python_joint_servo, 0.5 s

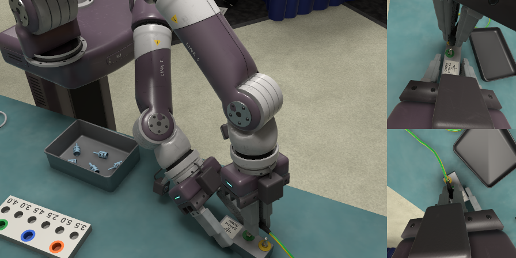R joints 10 41 23 66 -5 38 21, 586 -293 77, 18 -9 -98, -44 -90 0, 13. L joints -56 74 19 32 -72 39 102, 546 -292 29, 79 -10 -60, -13 -99 -1, 50. Torso joints 668. Camera 703 -686 638, -39 64 -67, 85 52 0
right.servo_j([0.169, 0.719, 0.409, 1.156, -0.095, 0.663, 0.359])
right.gripper.move(0.013)
left.servo_j([-0.977, 1.295, 0.327, 0.557, -1.259, 0.683, 1.775])
left.gripper.move(0.050)
torso.move(0.668)

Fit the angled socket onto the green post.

right.servo_j([0.170, 0.712, 0.413, 1.164, -0.095, 0.660, 0.359])
right.gripper.move(0.000)
left.servo_j([-0.983, 1.278, 0.344, 0.569, -1.263, 0.686, 1.787])
left.gripper.move(0.010)
